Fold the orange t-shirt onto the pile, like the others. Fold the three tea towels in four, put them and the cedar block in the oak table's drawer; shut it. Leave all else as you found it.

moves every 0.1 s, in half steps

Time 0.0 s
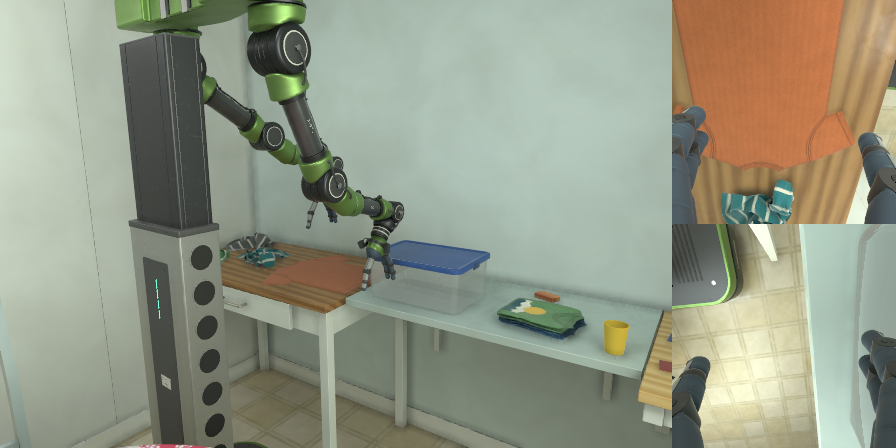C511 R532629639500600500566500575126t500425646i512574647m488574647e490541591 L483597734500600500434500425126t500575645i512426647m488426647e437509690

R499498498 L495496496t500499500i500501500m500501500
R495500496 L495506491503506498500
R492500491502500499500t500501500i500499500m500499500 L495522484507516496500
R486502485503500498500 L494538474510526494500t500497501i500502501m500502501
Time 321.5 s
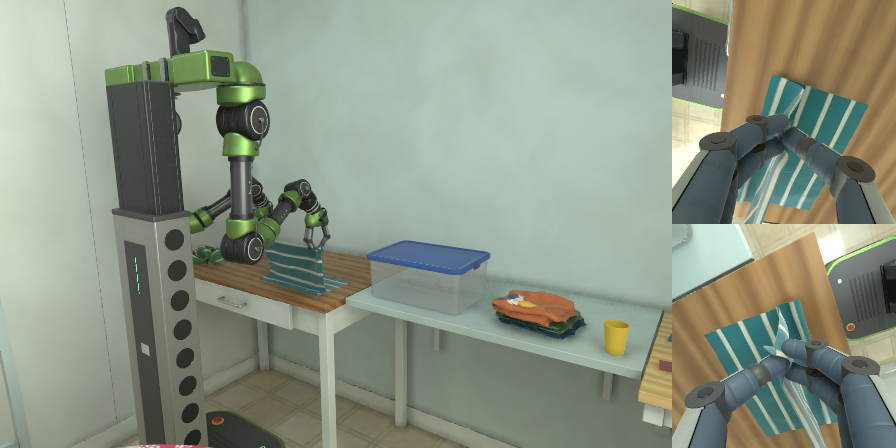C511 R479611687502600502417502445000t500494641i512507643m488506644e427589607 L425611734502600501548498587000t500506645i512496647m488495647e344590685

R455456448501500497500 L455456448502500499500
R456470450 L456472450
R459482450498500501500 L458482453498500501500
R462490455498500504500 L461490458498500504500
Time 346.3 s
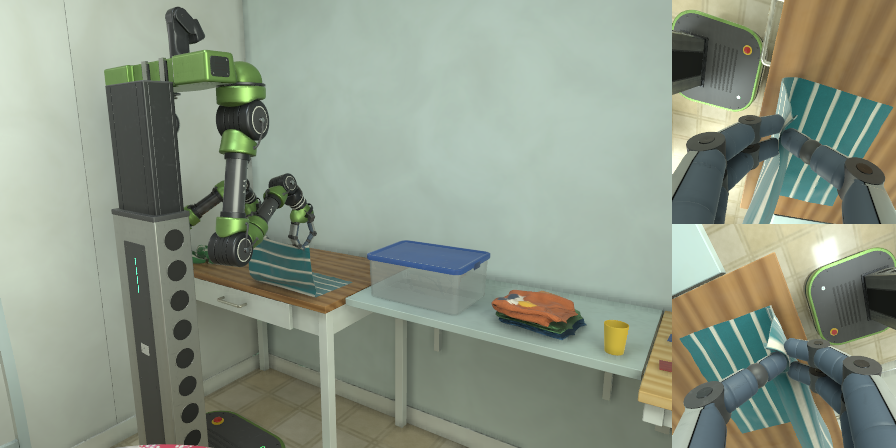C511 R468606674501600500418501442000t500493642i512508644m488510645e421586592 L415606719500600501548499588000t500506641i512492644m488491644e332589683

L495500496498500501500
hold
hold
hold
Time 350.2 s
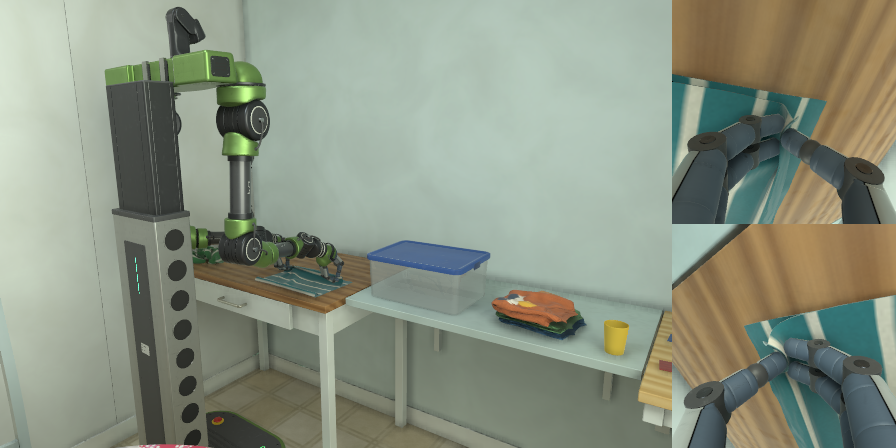C511 R497647709532587538428548451000t500494642i512509644m488510645e426589605 L444647754532587538538452579000t500506641i512492644m488491644e342590684

L498500501502500499500
R499500498
hold
hold
R500498500
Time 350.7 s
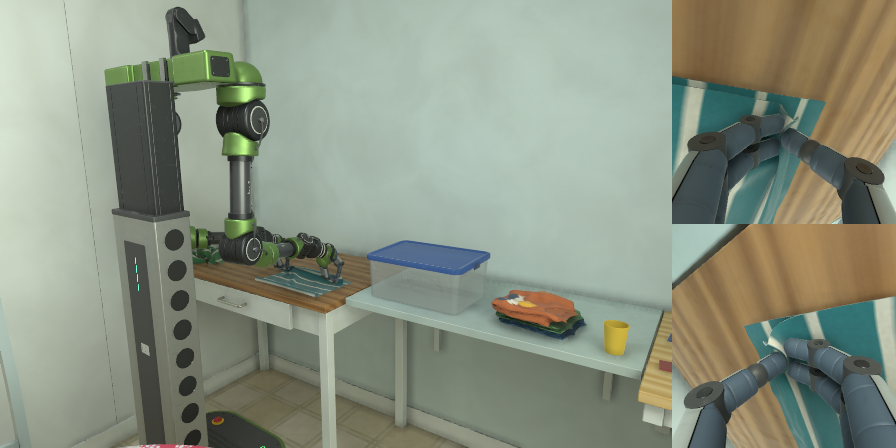C511 R497647709532587538428549451000t500494642i512509644m488510645e426589605 L444647754532587538538451578000t500506641i512492644m488491644e342590684

R502498503 L502498503
R506498506 L505498504
R507498508 L507498508
R508498509 L506500506
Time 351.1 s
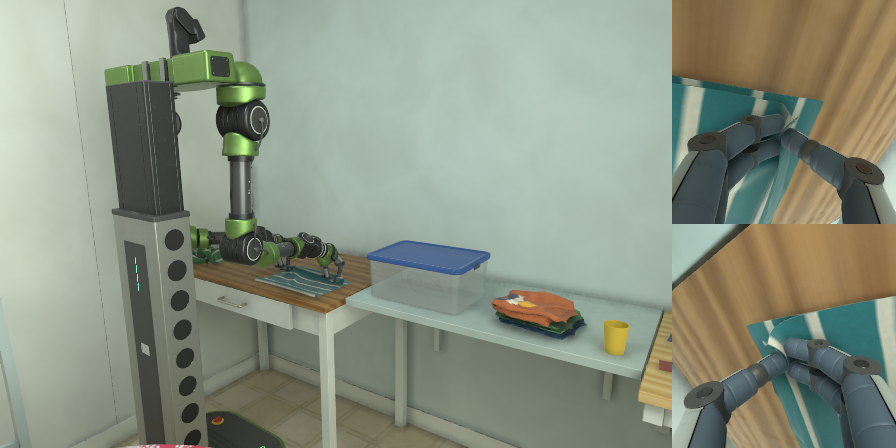C511 R498647710532587538428549451000t500494642i512509644m488510645e426589606 L444647755532587538538451578000t500506641i512492644m488491644e343590685

R510496508t500511495i500490496m500489495 L505496509t500490496i500510496m500511496
R511494507t500499501i500499500m500499499 L503494510t500502502i500499500m500501500
R510492506t500491503i500506502m500506501 L503492510t500510504i500493502m500494502
R508492505t500488504i500509502m500508502 L503492510t500513505i500491502m500492502
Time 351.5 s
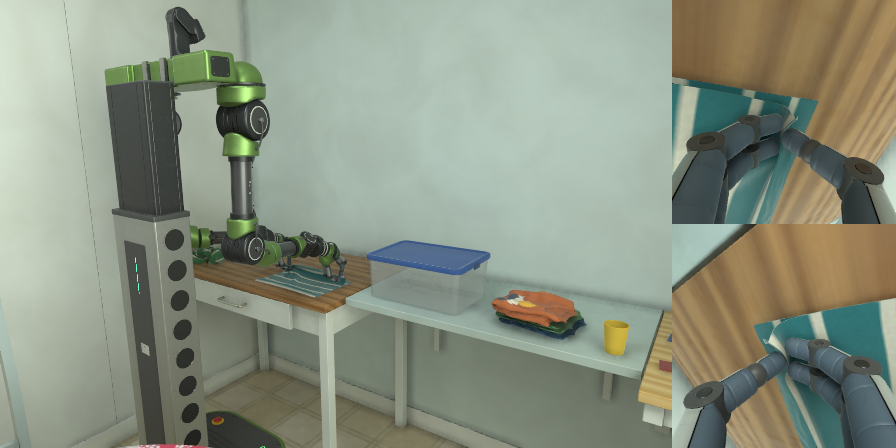C511 R500646712532587538428549451001t500491643i512510645m488510645e427590608 L445647756532587538538451578001t500508643i512490645m488490645e344590685

R505494504t500486503i500511502m500510502 L504494507t500514504i500489502m500489502
R505494504t500493502i500506501m500506501 L503494505t500507502i500494501m500494501
R504494502t500495500i500505500m500505500 L503496505t500505500i500495500m500495500
R504494502 L500494504
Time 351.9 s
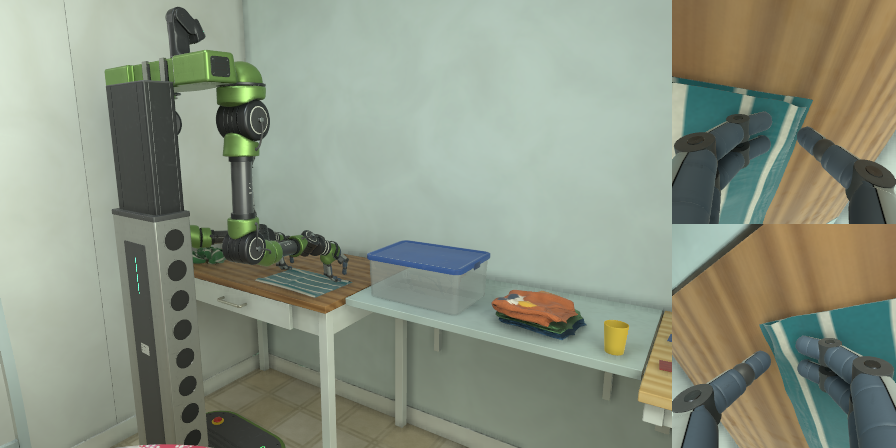C511 R501646712532587538428549451022t500480646i512519647m488519647e428590609 L446646757532587538538451578022t500520646i512481647m488481647e345590686

R500484500 L498484501
R498472497 L496472498
R495456496 L495456496
R495448496 L495448496
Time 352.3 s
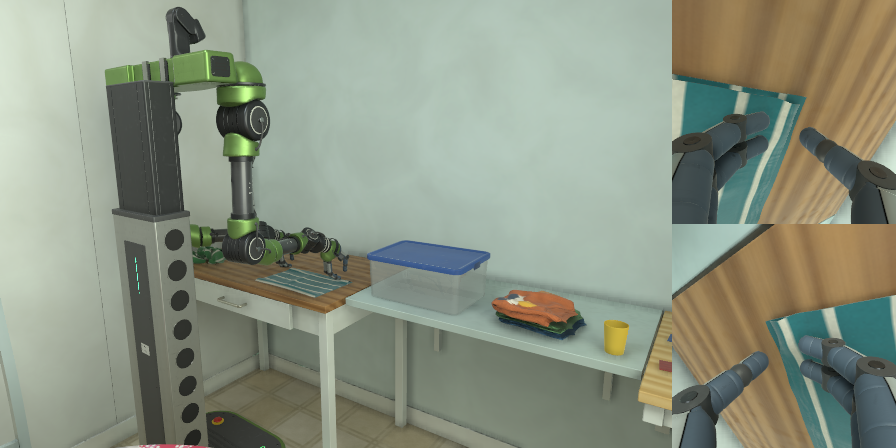C511 R501642712532587538428549451026t500478645i512521647m488521647e427590608 L446642758532587538538451578026t500522646i512479647m488479647e344590685

R496458498 L498458497
hold
L499490498
hold
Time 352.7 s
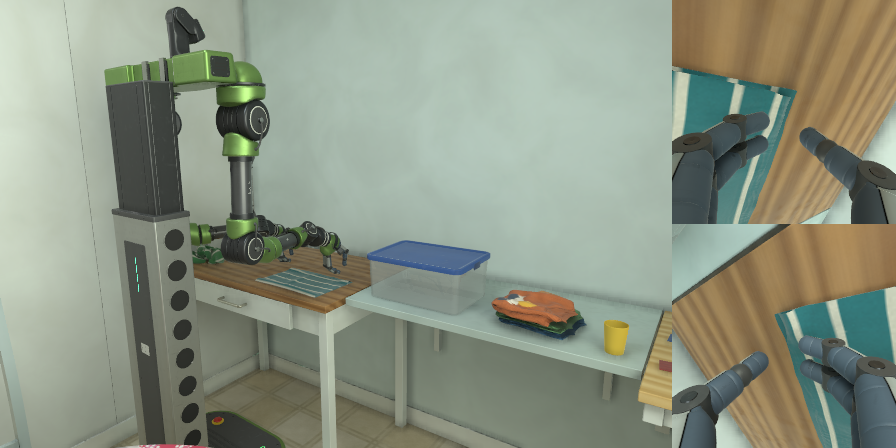C511 R501637712532587538428548451026t500478645i512521647m488521647e427589608 L446637757532587538538451578026t500522646i512479647m488479647e344590685

R499498498
hold
R493492497513506513500 L497494507488492488500
R485484498533516539500 L498484520467476468500
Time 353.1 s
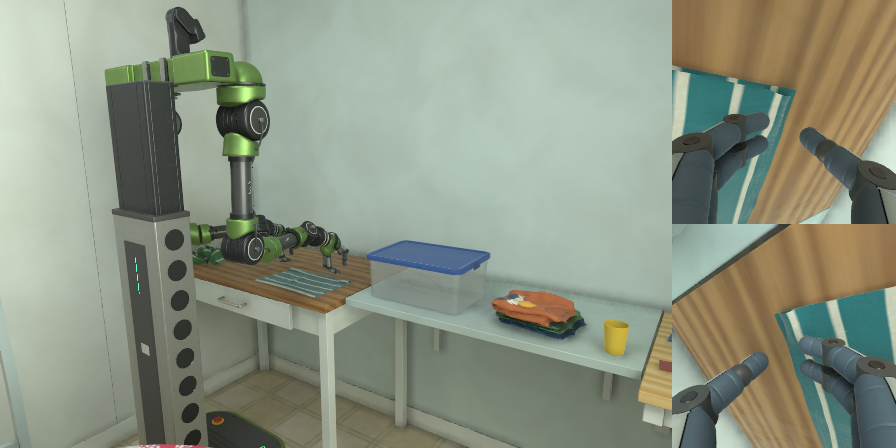C511 R500637712531587539427548452026t500478645i512521647m488521647e427589607 L446637758533587537537452579026t500522646i512479647m488479647e343590685

R476476498552526564500 L498476532446462448500
R469472500561534578500 L498470536434452437500
R463472501564536583500 L498470536432448433500
R462474502562538584500 L497474534432446433500
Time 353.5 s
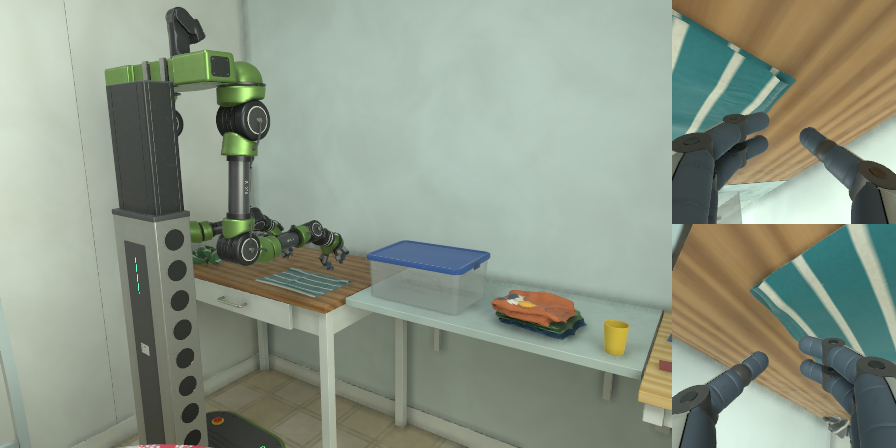C511 R496633713507578562406526478026t500478645i512521647m488521647e424589605 L446633763553582519504475597026t500522646i512479647m488479647e345590685

R460478503560540585500 L498476532433444435500
R457482502556542585500 L496480528434440437500
R455484503553544585500 L497482525435438441500
R454486504550546587500 L497486523436438443500
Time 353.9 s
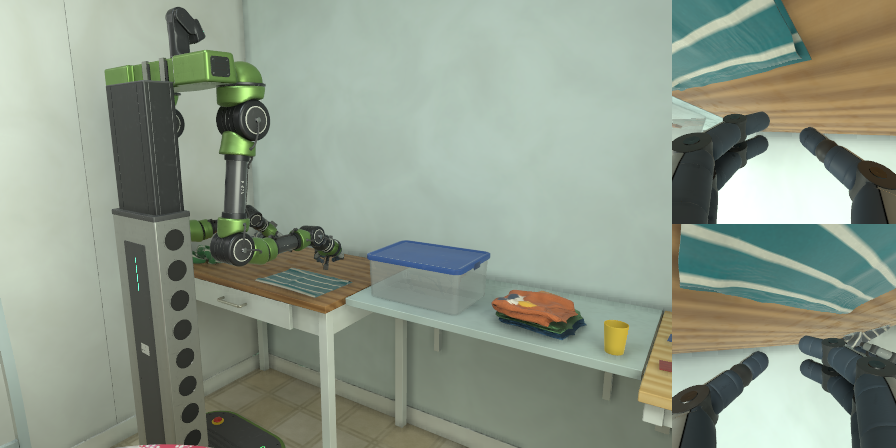C511 R488629714492553585402481503026t500478645i512521647m488521647e420588602 L446629767576564513470517594026t500522646i512479647m488479647e346590685

R452488505547546586500 L500488519436436443500i500499500m500499500
R450490506545548587500 L500490516437434445500
R448492506541550588500 L500490512436432447500
R446494507538552587500 L499492510435432450500
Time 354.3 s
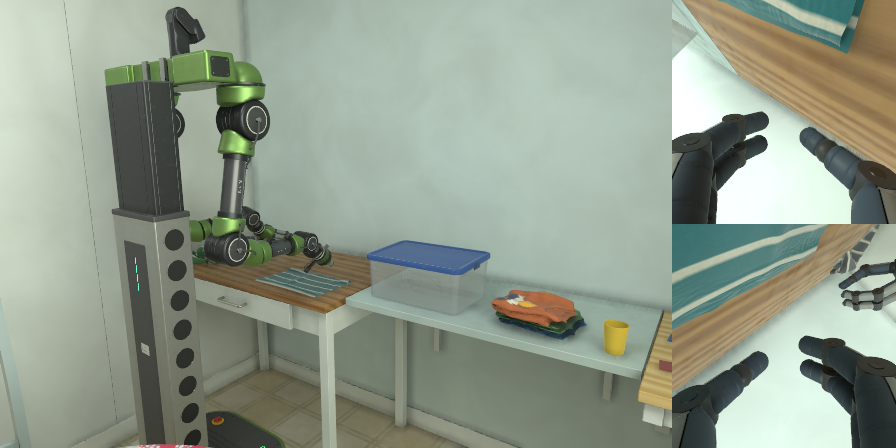C511 R481627716498526597426435516026t500478645i512521647m488521647e417587596 L447627771587544523452560564027t500522646i512478647m488479647e346590685

R444496508534552587500 L500494507436430452500
R443496511531554586500 L500496504436428455500
R442496512526554587500t500499500i500501500m500501500 L503496501438428458500t500501500
R442496512525556588500 L502496499437428461500
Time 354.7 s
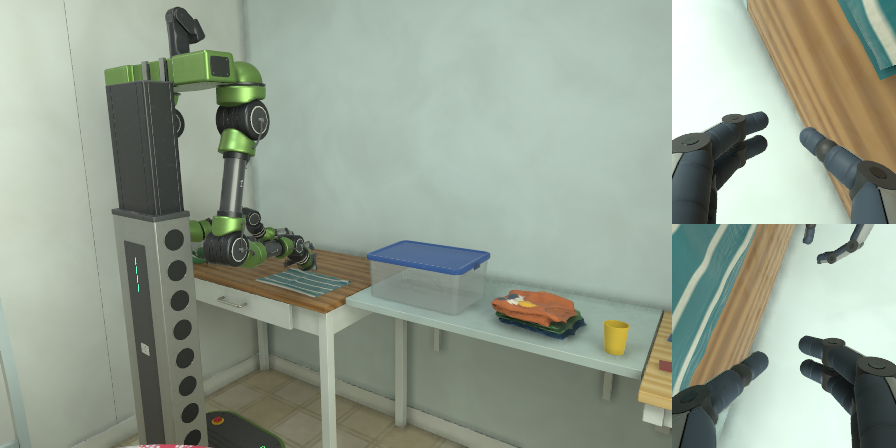C511 R472626718519512597471406517027t500478645i512521647m488521647e419586590 L447626772583533544456588517027t500523646i512478647m488478647e346590685

R439498511519556586500 L502498496436426464500
R439502511515558587500 L502500496436426466500
R437502512512558586500 L504502495435426469500
R437504515507560586500 L504504495434426472500
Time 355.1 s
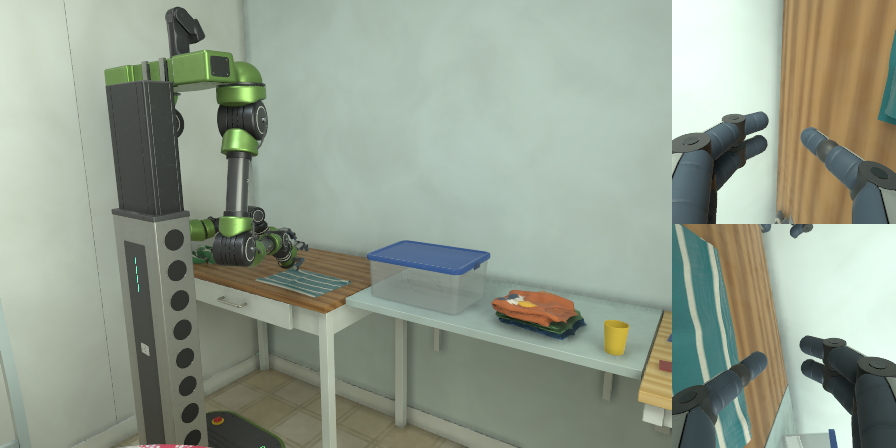C511 R462626720543518589524403508028t500477645i512522647m488522647e426586588 L447626772567538563477592469028t500523646i512478647m488478647e348590687

R435506516502560585500 L503506493433426475500m500499500
R433508517498560583500 L505510492434426479500
R431510518494560583500 L505510492433428482500
R431512518490560581500 L507514491432428484500
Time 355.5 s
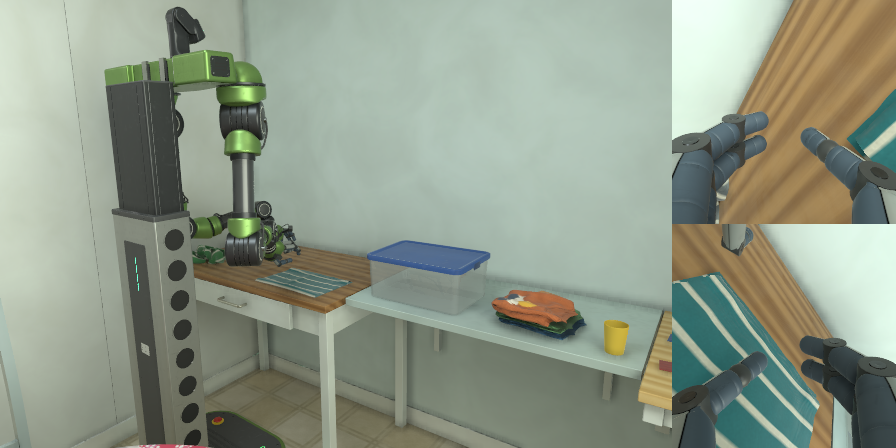C511 R452628722557542571566425491028t500477645i512522647m488522647e431588595 L448628772545556570510574434028t500523646i512478647m488478647e353590692

R431514520485560581500 L506514490432428487500
R431516520482560579500 L506516490431430490500
R429518522476560577500t500499500i500501500m500501500 L506520490430432493500i500499500
R429522522472558575500 L506522487430434495500
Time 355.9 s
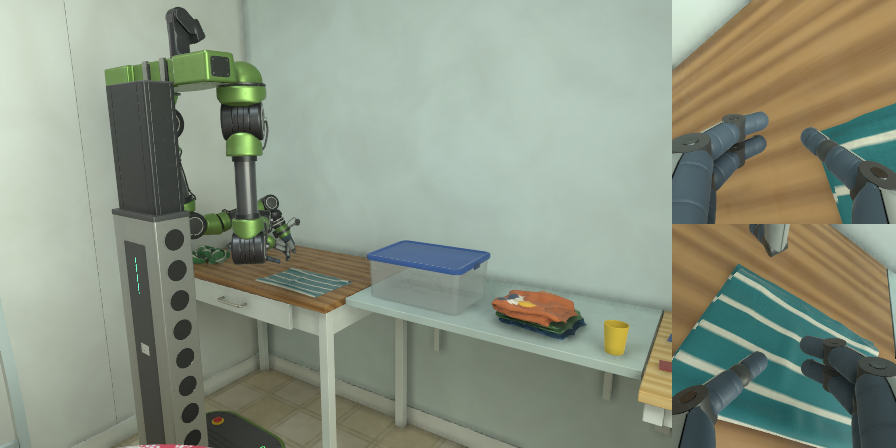C511 R442631725553568550585454473028t500477645i512522647m488522647e432590608 L449631770526576559539548422028t500523646i512478647m488478647e361588698

R429526522467558573500 L506524487429436498500
R429528522463558571500 L505526485428438504500
R428528524459558569500 L504530484427438506500
R428532524456556566500 L505532481426442509500
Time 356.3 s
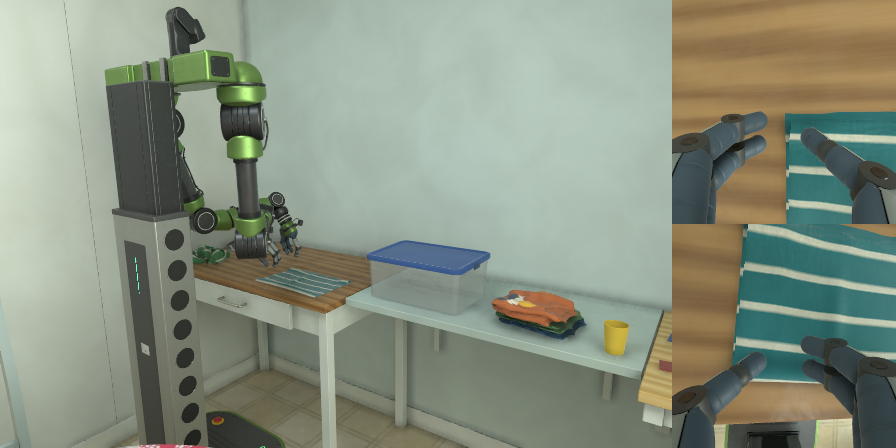C511 R429637728527595516583485447030t500476645i512523647m488523647e431590624 L449637767507596526571513431029t500523646i512477647m488478647e369585707

R440526520462546553500 L503528482440452508500
R462516511476528533500 L502516487463470504500
hold
R493500497
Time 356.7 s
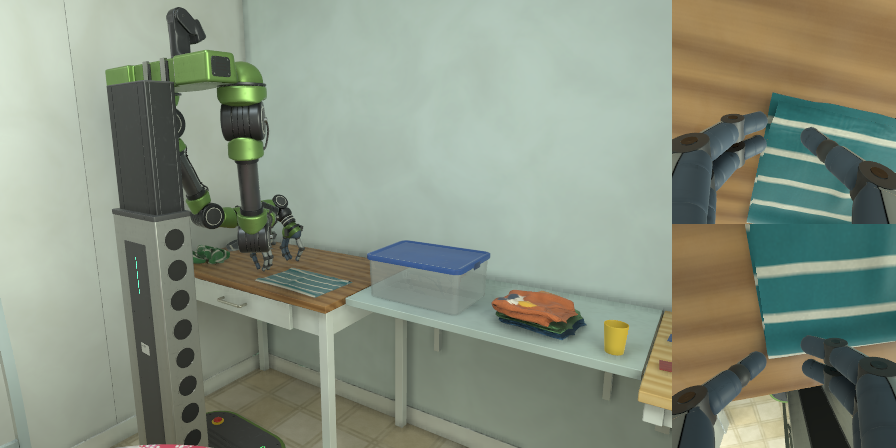C511 R421640731505600496574493433030t500476645i512523647m488523647e431588634 L450641765501600500584499446029t500523646i512477647m488478647e373583713

hold
R499498498500500500500 L501498497500500500500
hold
hold
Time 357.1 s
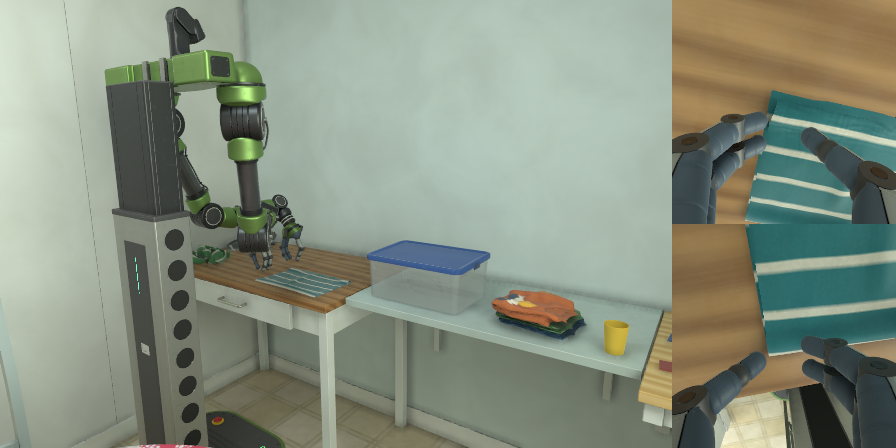C511 R420640731505600496573493432030t500476645i512523647m488523647e431588635 L450640764501600499584499446029t500523646i512477647m488478647e373582713

hold
L499498498
R501500497
hold
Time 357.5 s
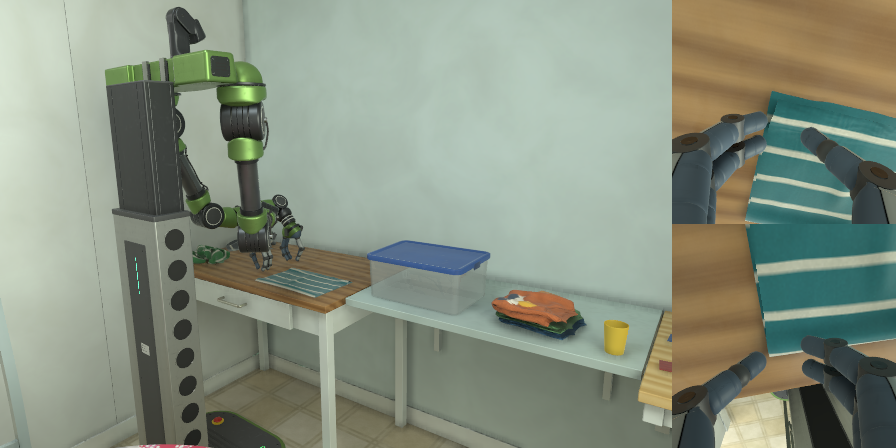C511 R420640731505600496573493432030t500476645i512523647m488523647e431588635 L450640764501600499584499446029t500523646i512477647m488478647e373582713

hold
R501500497
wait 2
R497520499 L496520498500502500500
R496540500 L495540499500504500500
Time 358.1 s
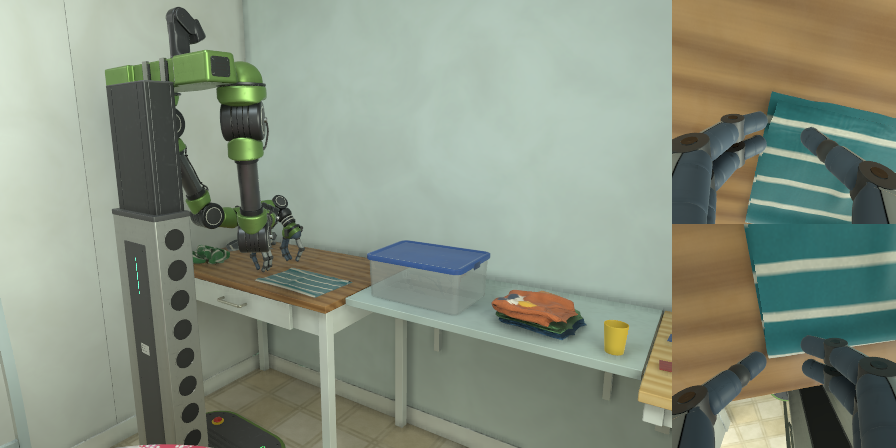C511 R420642731505600496573493432030t500476645i512523647m488523647e431588635 L449642764501600499584499446029t500523646i512477647m488478647e373582713

R495552499 L495552499
R497548499 L497548499
R499538498 L499536498
R499528498 L499528498
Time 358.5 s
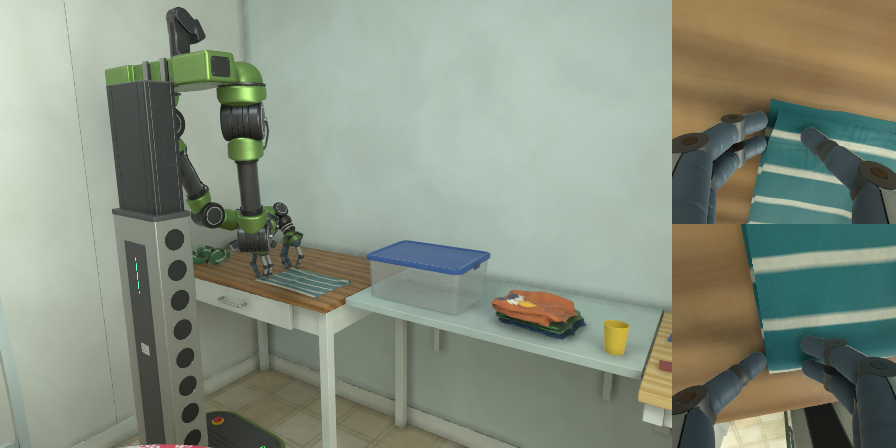C511 R420650731505600495573493433030t500476645i512523647m488523647e431588635 L449650765501600499583499445029t500523646i512477647m488478647e374582714

R499520498 L499520498
R499514498 L499516498
R499510498 Lt500501500
R501510497m500499500 Lt500499500i500501500m500501500
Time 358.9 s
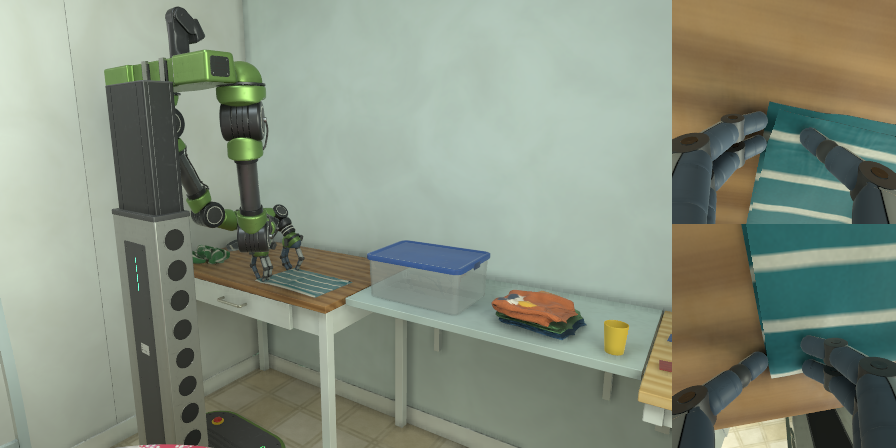C511 R420651731505600496573494432028t500477645i512523647m488523647e431588635 L449651764502600499583498445028t500523645i512477647m488478647e374582714

R502510496t500508498i500493498m500492498 L499508498i500502500
R503508493t500517494i500485495m500485495 L501508497t500498501i500504500m500503500
R505508492t500524489i500479492m500480492 L502508496t500493498i500506498m500507498
R505504492496500498500t500520491i500483494m500483494 Lt500484494i500513496m500514496
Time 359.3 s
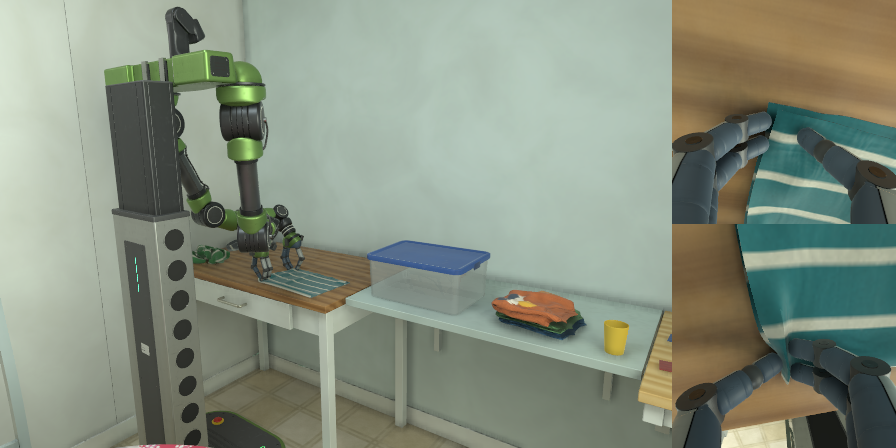C511 R420652730505600496573494432001t500492639i512510642m488510642e431588635 L450652764502600499583498445020t500519644i512482646m488481646e374582714

R504502495t500514494i500487496m500487496 L500508496t500475488i500519492m500521492
R504500495498500497500 L500506496i500517493m500518493
R503500493498500497500 L501502495500500500500t500485493i500514495m500513495
R503502493498500497500t500514494i500489496m500488496 L503502493t500487494i500512496m500513495
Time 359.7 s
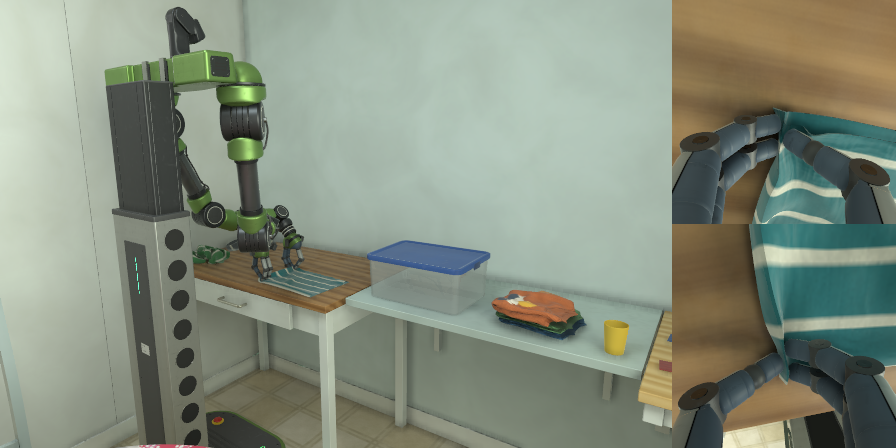C511 R421652730506600495573492432000t500492640i512509643m488509643e431588635 L450652764501600499583498445001t500508640i512490643m488490643e374582714

R503502493496500498500 L503502493
R503502493496500498500m500487495 L503502493t500486494i500513495
R505502492t500515493i500488495 L503502493
R505502492i500487495 L505500492
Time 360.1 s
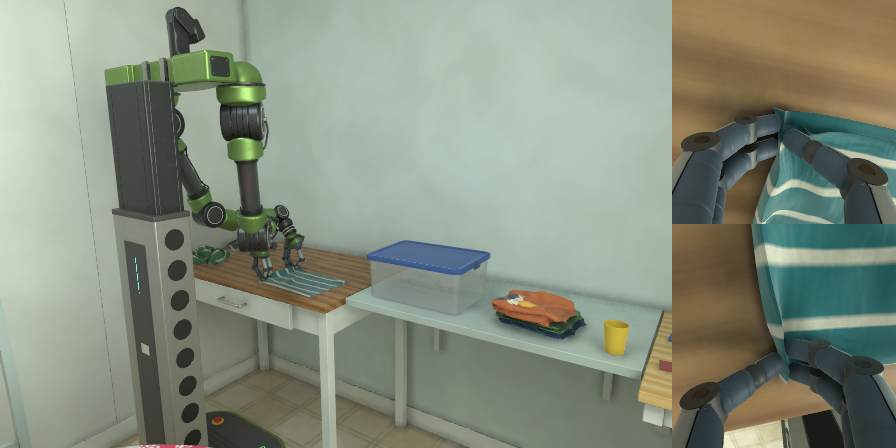C511 R421652730507599493573490433000t500492641i512508643m488509644e431588635 L451652764502600499583498445001t500508641i512489644m488490644e375582714

R505500492499500498500 Lt500485493i500514495m500514494
Rt500516492m500486494 L503500493
R503500493
Li500515494m500515494
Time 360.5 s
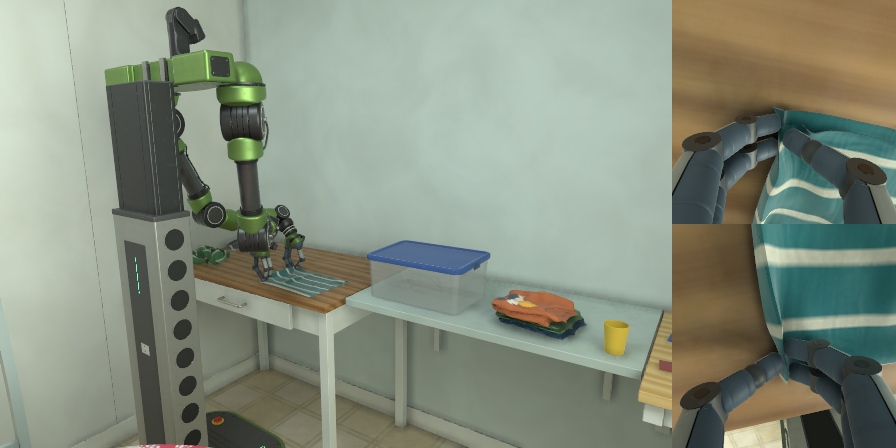C511 R422652729508599493573489433000t500492641i512508644m488509644e431588635 L451652763501600499583498445001t500507641i512489644m488490644e375582714

hold
hold
Lt500484492
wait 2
Li500515494m500515493
R499500498e501508502 L500500496e500508500
R499498498e500518500 Le499520498
Re500530500 Le497532499
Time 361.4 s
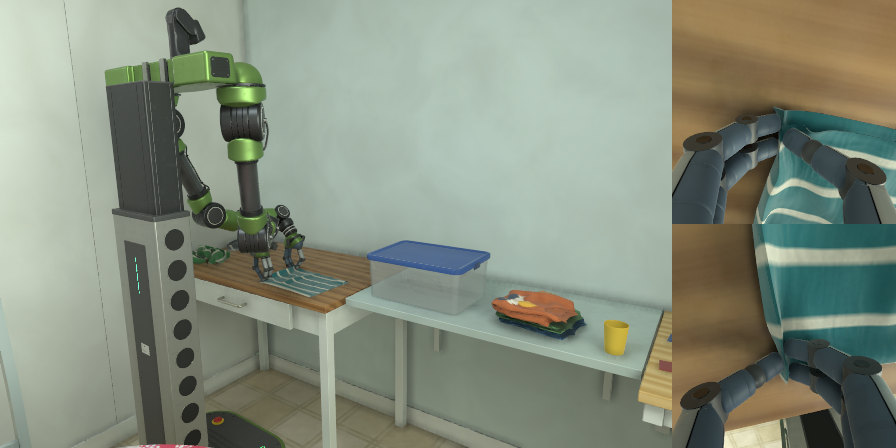C511 R422652729508599493573489433000t500492641i512508644m488509644e431589635 L451652763502600499583498445001t500507641i512489644m488490645e375583714

Re500540500 L499500498e497540499
Re501544502 Le497546499
Re499548503 Le497548499
Re500546504 Le500548500
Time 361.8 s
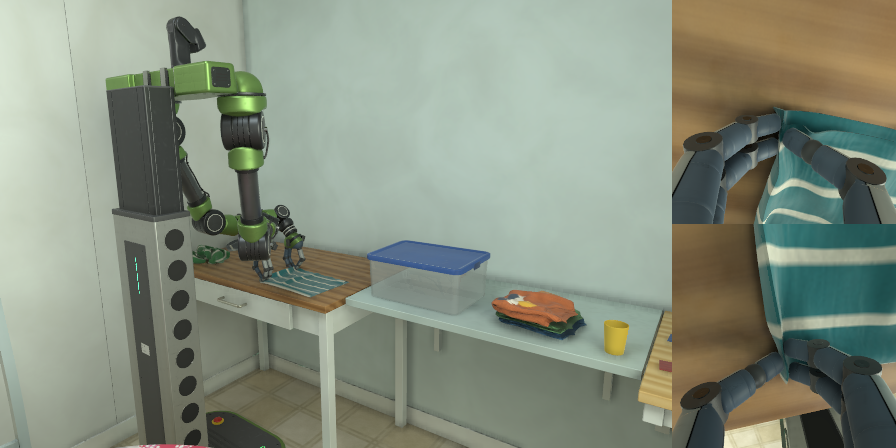C511 R422652729508599493573489433000t500492641i512508644m488509644e431596634 L451652763502600499583498445001t500507641i512489644m488490644e374590713

R502500499i500487494e500542504 Le500544500
Re500536504 L499502498e501536502
R500502500 Le501526502
R499502498
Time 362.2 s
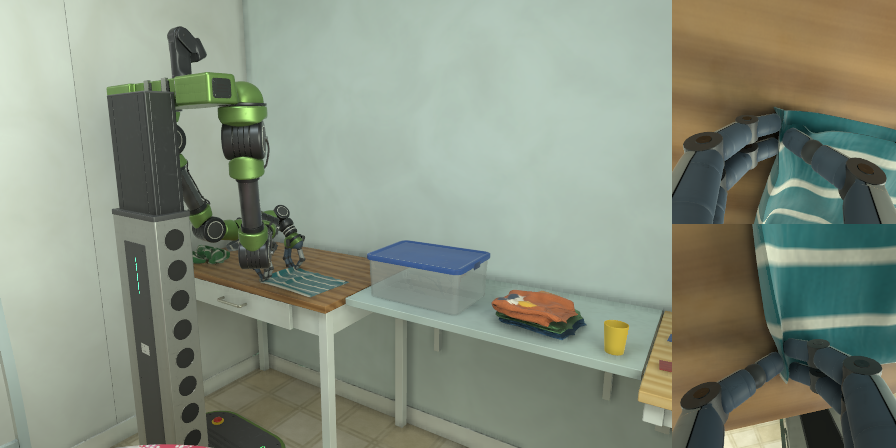C511 R422652729508599493573489433000t500492641i512508644m488509644e431602635 L451652763502600499583498445001t500507641i512490644m488490645e374596713

Li500515493
hold
hold
R501496497501500502500 L500496496499502498500m500516493
R502490496505500504500 L500490496496502498500
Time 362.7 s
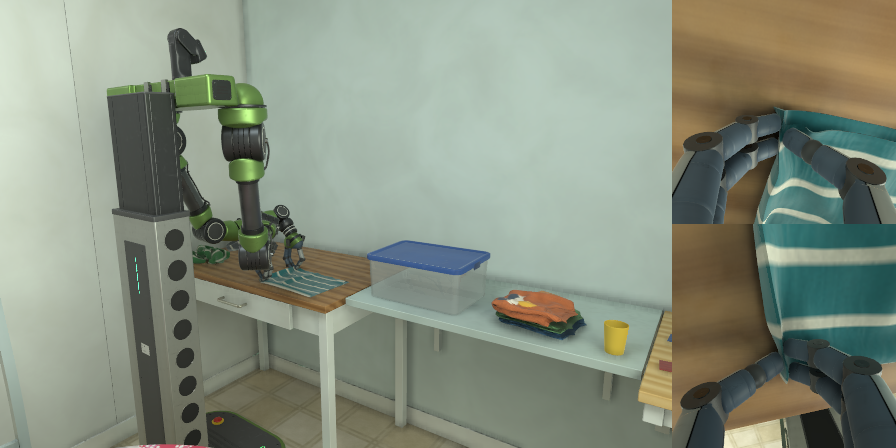C511 R422652729508599493573490433000t500492641i512508644m488509644e431603635 L451651763502600499583498444001t500508641i512490644m488490645e374597713

R504482495506500506500 L500484496495502496500
R505476492506500506500 L502476496495502496500
R509470488 L508470490497504495500
R515464482500498500500 L516462484497504495500
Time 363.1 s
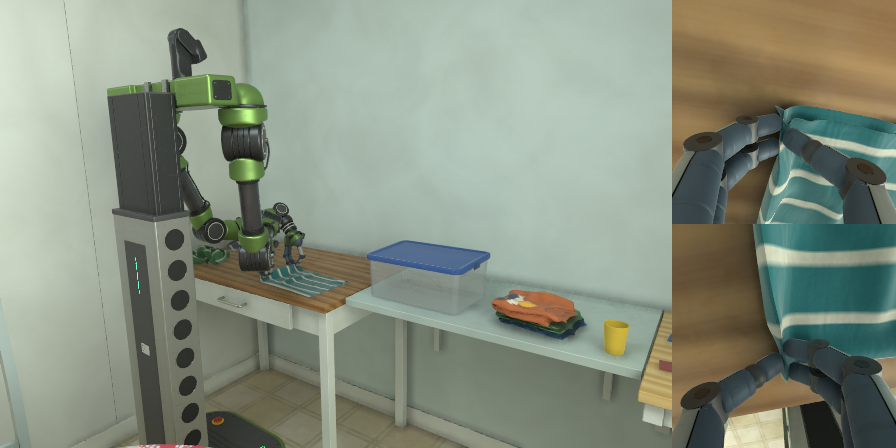C511 R423648728505600496573493432000t500492641i512508644m488509644e432603633 L452648763504600496582495443001t500508641i512490644m488490645e374597713

R525456476498498497500 L526456473497506495500
R534450468497498495500 L536448467497506495500
R542446461497498495500 L542444461495506496500
R545442459 L545440459495506496500
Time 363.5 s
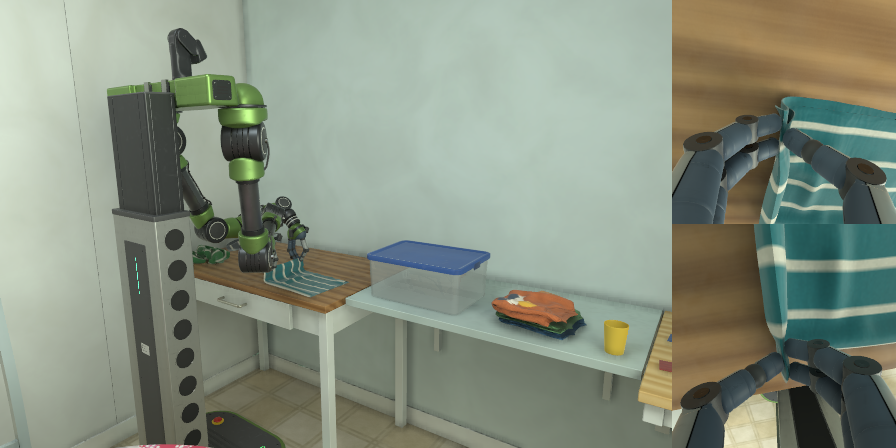C511 R429640723507600495574491433000t500492641i512508644m488509644e432604631 L458640757507600494580491441001t500508641i512490644m488490645e376596713

R546436456500498500500 L546436456500506500500
R548430455503498505500 L548430455506506506500
R549426454506498510500 L548426452510506508500
R550426451509498511500 L551424453511506510500
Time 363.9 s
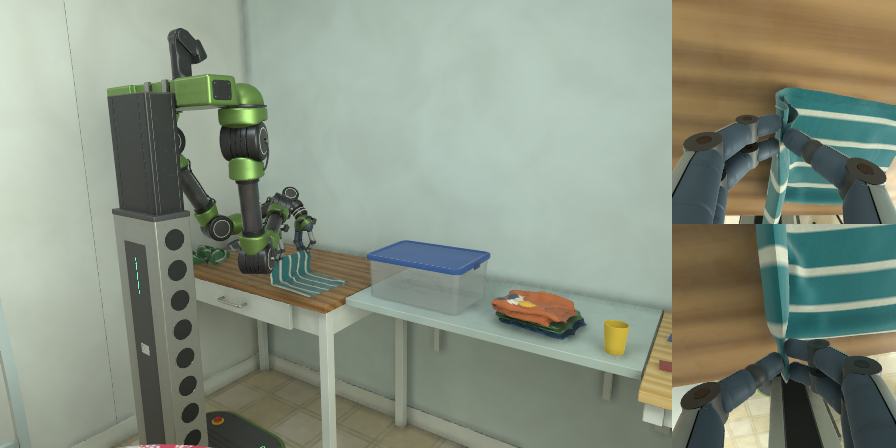C511 R437628716504600497575495434000t500492641i512508644m488509644e433604627 L466628750504600497578495438001t500508641i512490644m488490645e382594713

R548436452510498513500 L549434454512506512500
R546450456510498513500 L546448456512506512500
R540472462510498513500 L539470460512506512500
R536488467510500513500 L536488467512504512500
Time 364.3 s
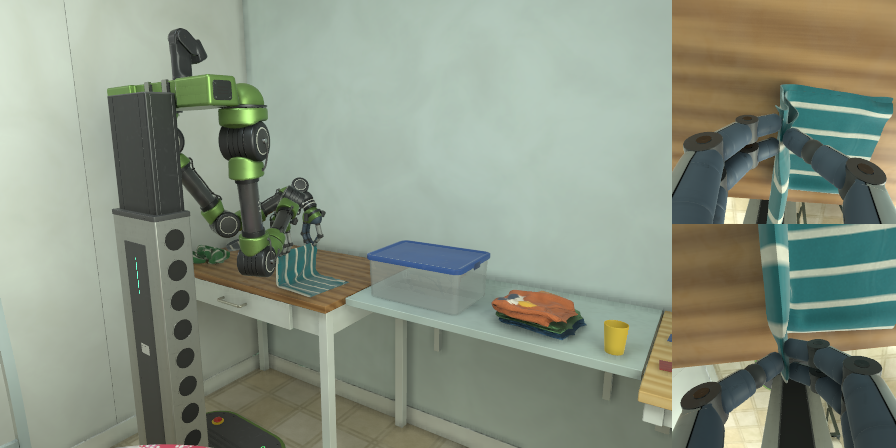C511 R444621709496600503576505435000t500492641i512508644m488509644e434605623 L473621743497600503576504435001t500508641i512490644m488490645e390591712

R531502470510500513500 L533502469513504513500
R531510470512500512500 L531508470513504513500
R533520469512498512500 L532520467512504509500
R537532464512498512500 L535530465510504506500i500516493
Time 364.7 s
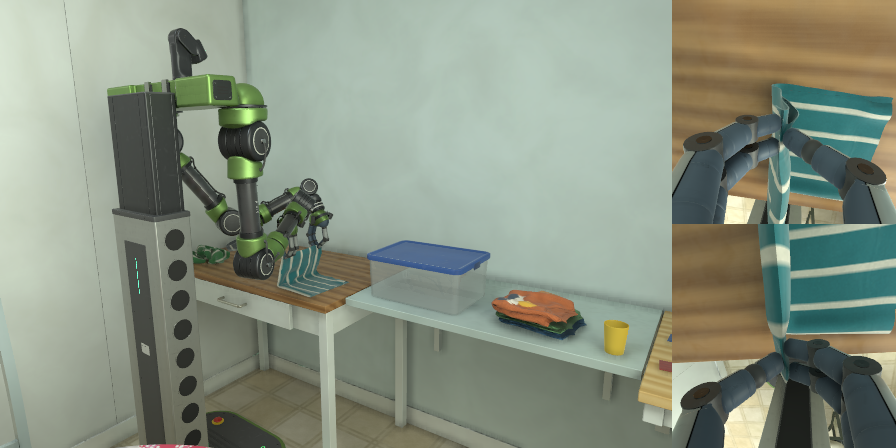C511 R449623704489599510575515436000t500492641i512508644m488509644e433605618 L479623739490599510574514434000t500508641i512490645m488490645e395589710

R540546462509498511500 L538544463508504502500
R542556461509498511500 L542556461507506503500
R542562461509498511500 L542562461507506503500
R540562462511498510500 L540562462507506503500t500483491
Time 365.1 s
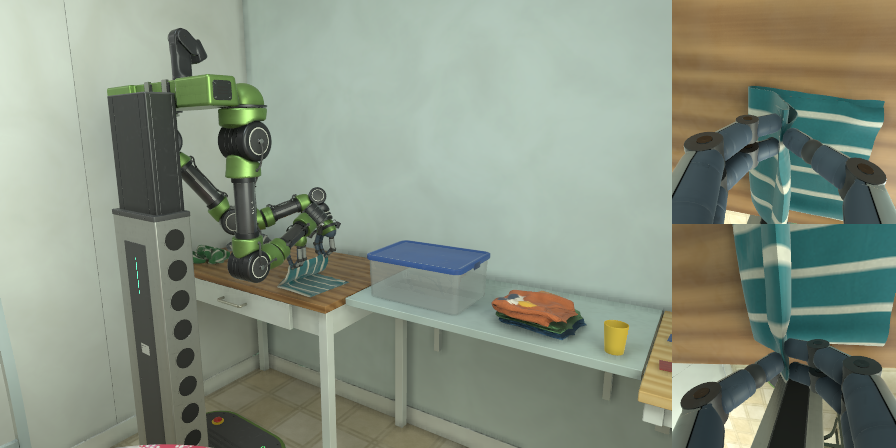C511 R456632698482597515575523438000t500492641i512508644m488509644e430605613 L486632732488598515571518433000t500508641i512490645m488490645e399587707

R537558464510500508500 L537556464507504500500
R533550466507500508500 L533550466505504501500
R532546467506498506500 L531544470507504503500
R531542470506498506500 L531540470507506503500
